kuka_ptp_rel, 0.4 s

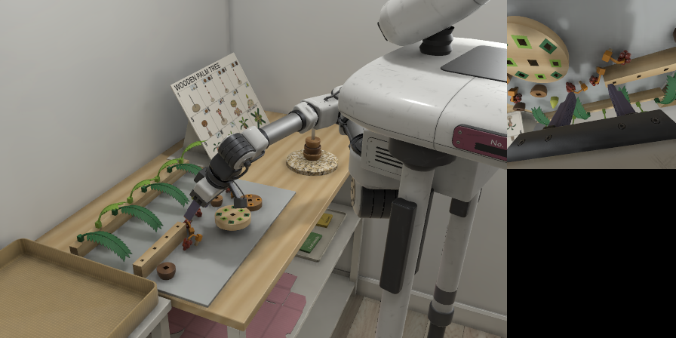R joints 53 98 -87 138 -115 78 -102, 671 109 84, 53 9 -84, -18 98 -1, 59. Torso joints 560. Base. Camera -159 865 774, 57 -68 -46, -76 -64 -1

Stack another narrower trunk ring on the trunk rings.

PTP_REL {A1 -10.69, A2 -1.09, A3 -1.32, A4 0.02, A5 -1.05, A6 -2.96, A7 -4.81}
SET_torso({t1 0.8})
